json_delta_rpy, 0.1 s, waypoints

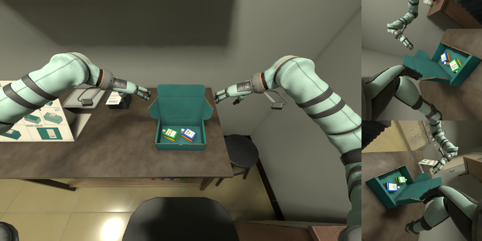R 496 -182 230, 36 8 -93, 5 99 10, 61, tips 13 3 105, 18 76 106, 3 76 105. L 507 179 235, 38 -7 -92, -5 99 -9, 81, tips 13 11 103, 18 -85 105, 3 -90 105. Base. Head 0 45. Camera 136 0 564, 62 0 -79, 0 -100 0

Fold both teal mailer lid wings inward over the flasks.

{"right": {"position": {"x": 2.9, "y": -2.0, "z": -1.8}, "rotation": {"roll": 1.6, "pitch": 2.3, "yaw": -4.2}, "thumb": {"thumb_x": -0.2, "thumb_y": -0.1, "thumb_z": 0.0}, "index": {"index_x": 0.0, "index_y": 0.2, "index_z": 0.0}, "middle": {"middle_x": 0.0, "middle_y": 0.2, "middle_z": 0.0}}, "left": {"position": {"x": 6.3, "y": -3.5, "z": 1.0}, "rotation": {"roll": -1.6, "pitch": 1.9, "yaw": 4.6}, "thumb": {"thumb_x": -0.1, "thumb_y": 0.3, "thumb_z": 0.4}, "index": {"index_x": 0.1, "index_y": -3.2, "index_z": -0.8}, "middle": {"middle_x": -0.1, "middle_y": -0.2, "middle_z": 0.0}}, "base": {"forward": 0.0, "left": -0.5, "turn_left": 0.0}, "head": {"pan": -1.0, "tilt": -0.1}}
